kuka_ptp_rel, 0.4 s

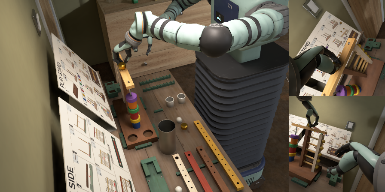R joints 9 60 -31 137 7 -46 102, 418 -166 210, 46 54 -70, 86 -8 50, 46, tips 12 10 105, 18 69 105, 4 68 105. L joints 96 47 -80 96 90 -70 73, 546 37 296, 0 0 -100, -91 41 0, 0, tips 11 -39 100, 17 -41 101, 7 -46 102. Torso joints 309. Base. Camera 691 941 882, -18 -75 -64, -95 30 -9

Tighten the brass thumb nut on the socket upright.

R: PTP_REL {A1 0.26, A2 -0.14, A3 -0.18, A4 -0.09, A5 0.15, A6 -0.22, A7 -0.06}
L: PTP_REL {A1 -0.14, A2 0.05, A3 0.05, A4 -0.25, A5 0.05, A6 0.17, A7 -0.40}
L: GRIP(13.1)
L: SET_thumb({thumb_x -5.1, thumb_y 37.8, thumb_z 18.5})
L: SET_index({index_x 1.1, index_y -26.2, index_z 11.2})
L: SET_middle({middle_x -0.7, middle_y -18.8, middle_z 7.4})
